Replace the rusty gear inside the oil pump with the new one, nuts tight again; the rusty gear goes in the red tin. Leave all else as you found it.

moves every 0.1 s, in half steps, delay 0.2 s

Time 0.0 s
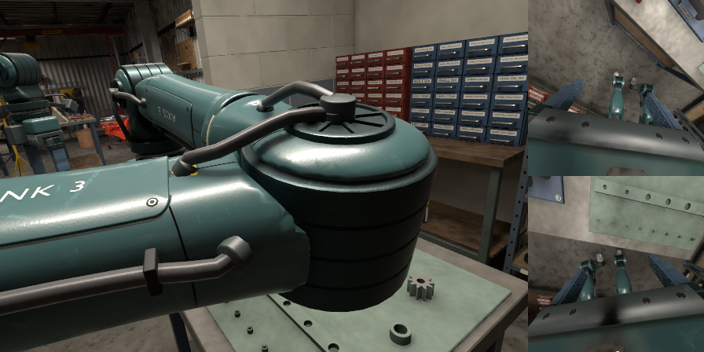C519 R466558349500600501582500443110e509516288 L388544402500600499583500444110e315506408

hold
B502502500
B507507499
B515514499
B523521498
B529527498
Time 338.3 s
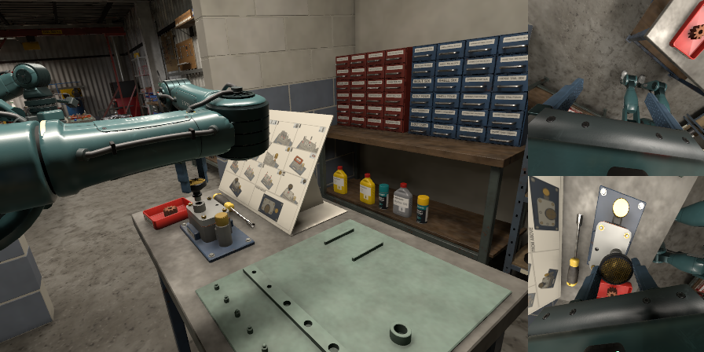C519 R454563425500600500453500412054e491517360 L356544456500600499582500442110e285510445

hold
R500504500
R500508498
R500516498
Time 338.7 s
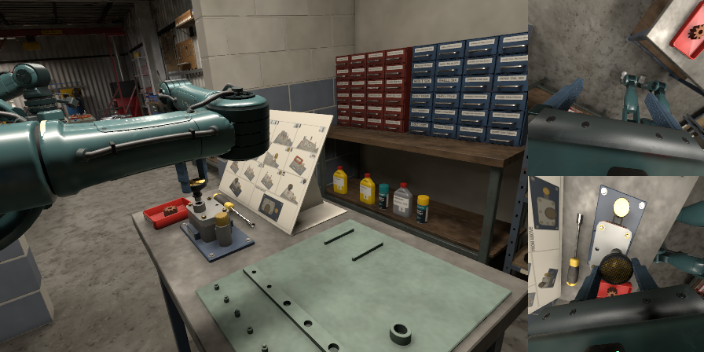C519 R454563425500600501453501412054e491517360 L356544456500600499582500442110e285510445

R500520500
R500516500
R500510500
R500504500
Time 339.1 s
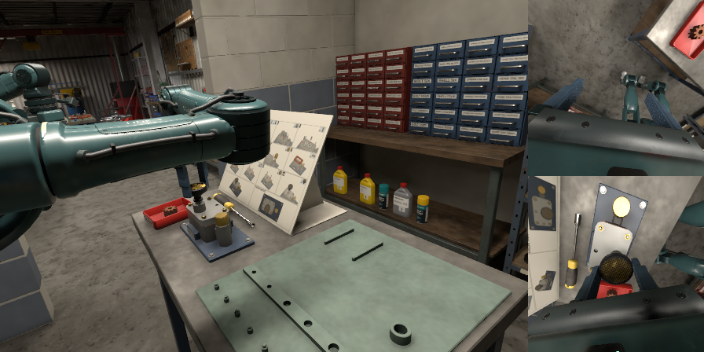C519 R454566425500600500453501412054e492519359 L356544456500600499582500442110e285510445

R500502500
hold
hold
R500506500
R500512500
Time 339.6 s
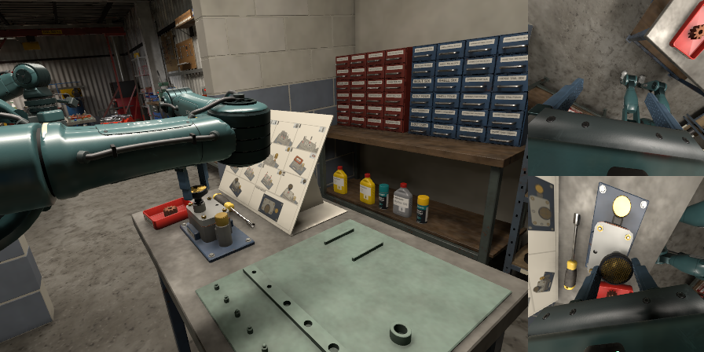C519 R454567425500600501453501412054e492520359 L356544456500600499582500442110e285510445

R500518500
R500524500
hold
R500520500
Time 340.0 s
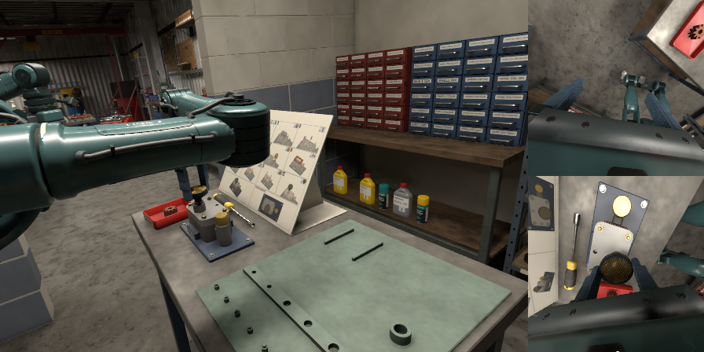C519 R454568425500600501453501412054e492520359 L356544456500600499582500442110e285510445

R500512500
R500506500
R500504500
hold
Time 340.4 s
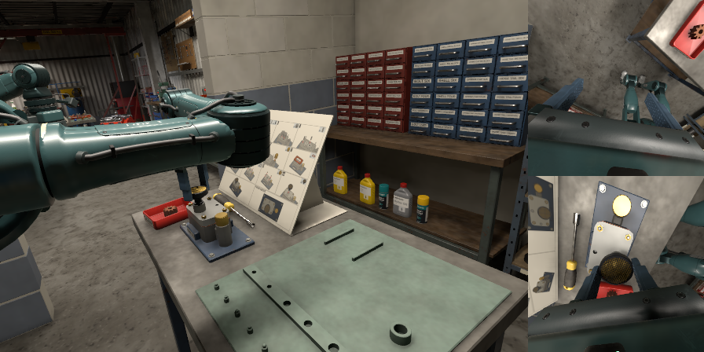C519 R454568425500600501453501412054e492520359 L356544456500600499582500442110e284510445

hold
R500498500
R500494500
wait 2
R500496500
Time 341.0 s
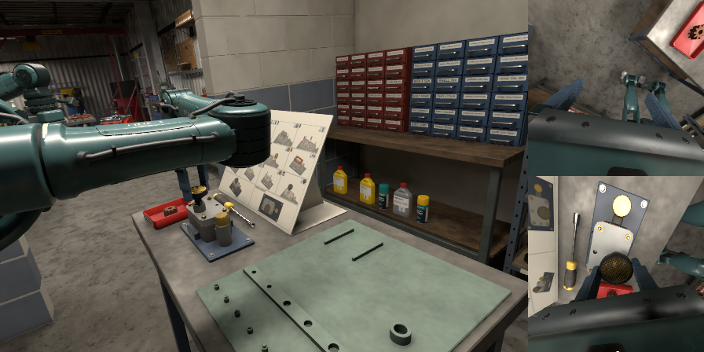C519 R454568425500600501453501412054e492520359 L356544456500600499582500442110e285510445

R500500500500500500522
hold
hold
hold
R500498498
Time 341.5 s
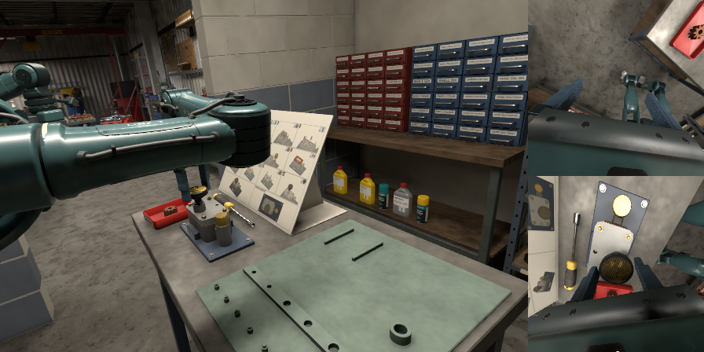C519 R454568425500600501453501412067e492520359 L356544456500600499582500442110e285510445

R500488498
R498474498500500500534
R494454490
R487438474
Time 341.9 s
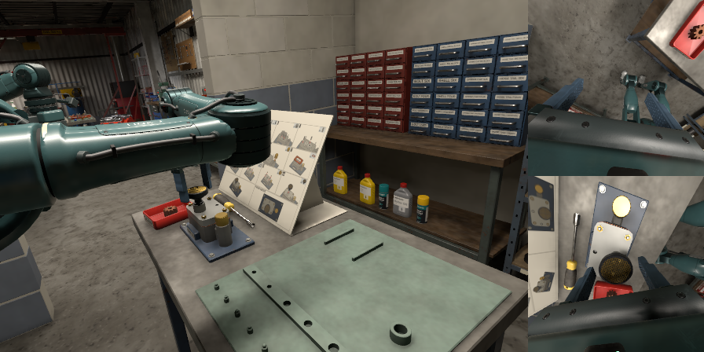C519 R454567424500600501453501412076e492519359 L356544456500600499582500442110e285510445

R477430451e512460480
R464432429e515442468
R460436415e517442460
R460440415e511442462
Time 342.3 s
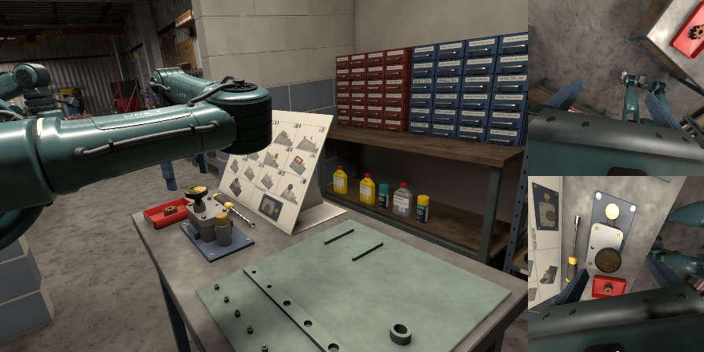C519 R451555419500600501453501412106e493514357 L356544456500600499582500442110e285510445

R468452433e507450468
R479468454e502464480
R489484476
hold
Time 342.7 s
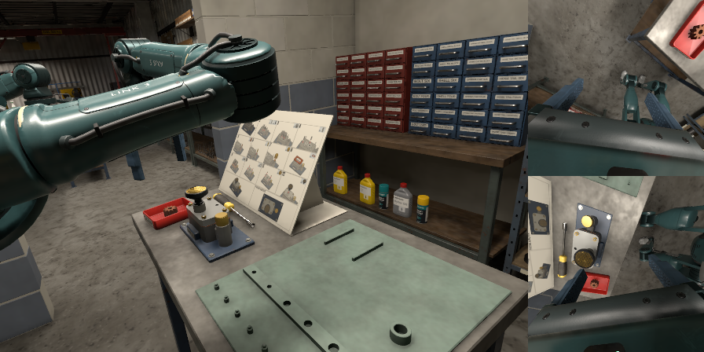C519 R444543403501600502453502412110e496501349 L356544456500600499582500442110e284510445

hold
hold
hold
hold
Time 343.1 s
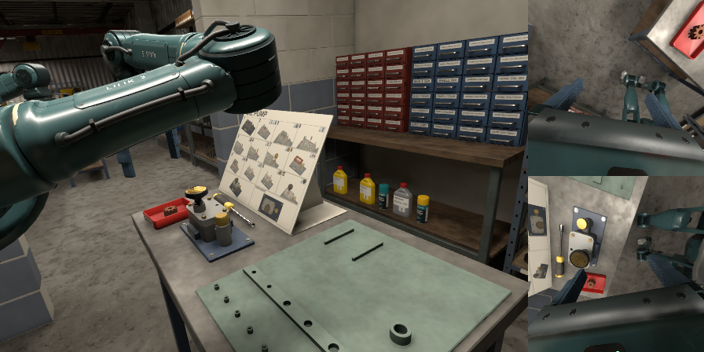C519 R442540400500600501453501412110e496499348 L356544456500600499582500442110e284510445

hold
hold
hold
hold
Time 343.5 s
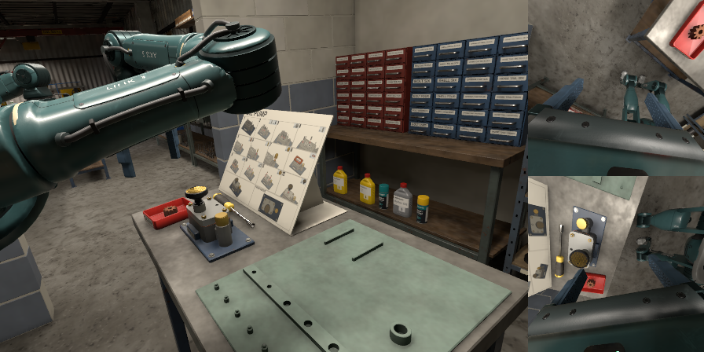C519 R442541400500600501453501412110e496499348 L356544456500600499582500442110e285510445

hold
hold
hold
hold
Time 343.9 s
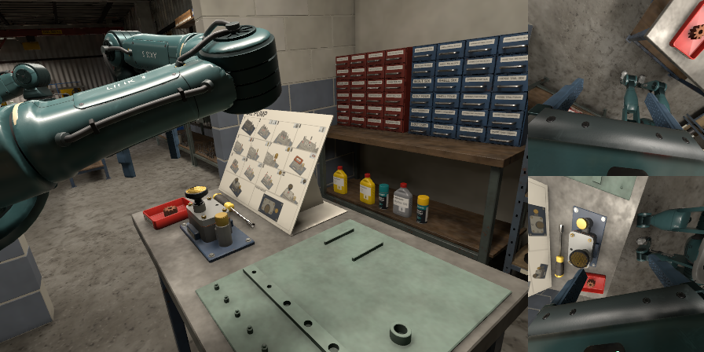C519 R442541400500600501453501412110e496499348 L356544456500600499582500442110e285510445

done
